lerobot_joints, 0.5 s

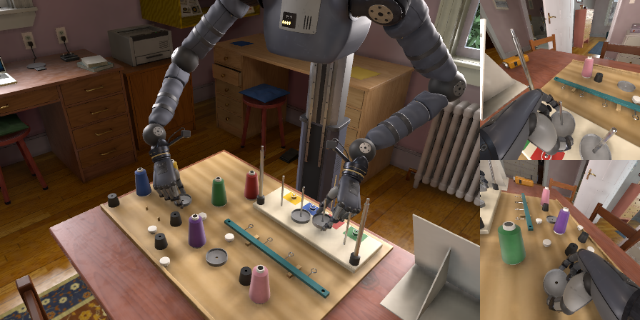R joints 25 37 -58 66 99 -36 -46, 456 -182 26, -23 25 -94, 73 69 0, 36, tips 15 12 124, 15 82 126, 6 44 73, -10 41 66, -21 39 59. L joints -39 28 -17 110 -41 -32 118, 302 242 72, 38 -39 -84, -73 -69 -1, 35, tips 15 -12 124, 15 -79 125, 6 -45 63, -10 -42 56, -22 -42 51. Torso joints 874. Base. Camera 1048 582 746, -65 -56 -52, -65 76 -1
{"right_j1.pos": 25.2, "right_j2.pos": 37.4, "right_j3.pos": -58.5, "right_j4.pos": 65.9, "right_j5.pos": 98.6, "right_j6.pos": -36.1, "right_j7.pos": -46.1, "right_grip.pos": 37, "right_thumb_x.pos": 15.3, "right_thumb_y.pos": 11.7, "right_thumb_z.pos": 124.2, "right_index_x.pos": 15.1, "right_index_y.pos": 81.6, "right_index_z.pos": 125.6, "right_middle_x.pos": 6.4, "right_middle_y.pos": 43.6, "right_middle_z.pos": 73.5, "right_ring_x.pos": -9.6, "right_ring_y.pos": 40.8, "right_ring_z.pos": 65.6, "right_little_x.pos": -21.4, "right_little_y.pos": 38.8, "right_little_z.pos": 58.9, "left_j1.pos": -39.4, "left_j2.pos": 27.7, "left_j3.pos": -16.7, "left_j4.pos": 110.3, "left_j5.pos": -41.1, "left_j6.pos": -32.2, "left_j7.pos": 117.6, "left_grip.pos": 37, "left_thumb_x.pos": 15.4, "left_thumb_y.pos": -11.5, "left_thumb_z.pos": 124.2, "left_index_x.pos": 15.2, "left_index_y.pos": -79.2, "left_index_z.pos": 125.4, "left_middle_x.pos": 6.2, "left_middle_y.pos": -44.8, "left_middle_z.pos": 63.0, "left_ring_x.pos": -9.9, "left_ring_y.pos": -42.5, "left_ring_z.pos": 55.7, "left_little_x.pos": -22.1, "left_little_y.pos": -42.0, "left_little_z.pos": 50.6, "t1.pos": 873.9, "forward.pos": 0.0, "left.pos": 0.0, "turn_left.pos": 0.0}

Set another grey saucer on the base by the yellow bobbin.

{"right_j1.pos": 25.2, "right_j2.pos": 37.4, "right_j3.pos": -58.5, "right_j4.pos": 65.9, "right_j5.pos": 98.6, "right_j6.pos": -36.1, "right_j7.pos": -46.1, "right_grip.pos": 21, "right_thumb_x.pos": 15.3, "right_thumb_y.pos": 27.5, "right_thumb_z.pos": 122.1, "right_index_x.pos": 16.0, "right_index_y.pos": 65.1, "right_index_z.pos": 123.5, "right_middle_x.pos": 6.5, "right_middle_y.pos": 43.6, "right_middle_z.pos": 68.3, "right_ring_x.pos": -9.5, "right_ring_y.pos": 40.7, "right_ring_z.pos": 59.9, "right_little_x.pos": -20.0, "right_little_y.pos": 39.3, "right_little_z.pos": 54.7, "left_j1.pos": -37.3, "left_j2.pos": 24.2, "left_j3.pos": -16.2, "left_j4.pos": 103.4, "left_j5.pos": -45.6, "left_j6.pos": -27.8, "left_j7.pos": 120.1, "left_grip.pos": 38, "left_thumb_x.pos": 15.4, "left_thumb_y.pos": -9.9, "left_thumb_z.pos": 124.2, "left_index_x.pos": 15.2, "left_index_y.pos": -81.1, "left_index_z.pos": 125.5, "left_middle_x.pos": 6.2, "left_middle_y.pos": -44.8, "left_middle_z.pos": 62.9, "left_ring_x.pos": -10.0, "left_ring_y.pos": -42.6, "left_ring_z.pos": 55.6, "left_little_x.pos": -21.5, "left_little_y.pos": -41.5, "left_little_z.pos": 50.9, "t1.pos": 873.9, "forward.pos": 0.1, "left.pos": 0.0, "turn_left.pos": 0.0}
